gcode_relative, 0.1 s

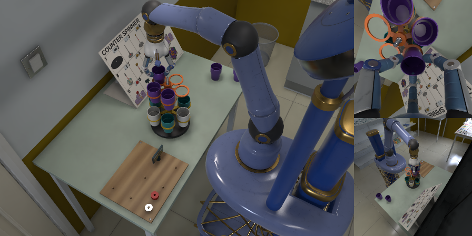R 503 -49 273, 0 0 -100, 100 10 0, 46, tips 0 -31 146, 27 15 146, -27 16 146. Base. Camera -34 688 1156, 32 -52 -79, -86 -50 -2

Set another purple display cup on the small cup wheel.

G91 G1 X0.0 Y-0.3 Z-7.4 A0.0 B0.0 C0.0 S31.4
